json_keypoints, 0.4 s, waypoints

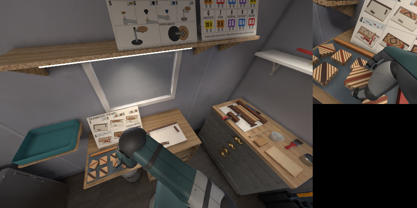R 200 533 80, -32 35 -88, 79 62 -4, 32, tips 15 14 125, 15 80 125, 6 44 64. Base. Camera 19 191 942, 69 15 -70, 21 -98 0
{"arm": {"points": [238.3, 490.7, 185.3, 179.3, 516.7, 80.8, 220.3, 549.0, 78.7], "thumb": [15.4, 14.4, 124.6], "index": [15.4, 79.6, 125.3], "middle": [6.3, 43.9, 64.1]}, "base": [0.0, 0.0, 0.000]}

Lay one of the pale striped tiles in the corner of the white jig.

{"arm": {"points": [305.8, 442.0, 200.5, 261.4, 468.4, 90.5, 292.4, 489.6, 89.5], "thumb": [16.3, 26.9, 123.3], "index": [16.3, 66.9, 124.5], "middle": [6.3, 44.6, 63.0]}}
